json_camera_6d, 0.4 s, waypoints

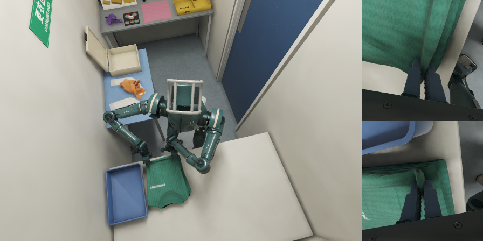R -253 327 1411, 10 71 70, -17 -68 71, 7. L -47 281 1423, 10 70 71, -17 -69 70, 8. Base. Camera 1505, -3 -40 -92
{"right": {"position": [-0.253, 0.327, 1.411], "rotation": [-0.980, 0.192, -0.052, -0.171, -0.680, 0.713], "gripper": 0.007}, "left": {"position": [-0.047, 0.281, 1.423], "rotation": [-0.980, 0.193, -0.055, -0.175, -0.689, 0.703], "gripper": 0.008}, "base": [0.000, 0.000, 0.000]}

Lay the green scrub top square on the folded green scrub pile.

{"right": {"position": [-0.254, 0.326, 1.416], "rotation": [-0.980, 0.190, -0.052, -0.171, -0.685, 0.708], "gripper": 0.004}, "left": {"position": [-0.046, 0.280, 1.427], "rotation": [-0.980, 0.193, -0.054, -0.175, -0.694, 0.699], "gripper": 0.005}, "base": [0.000, 0.000, 0.000]}
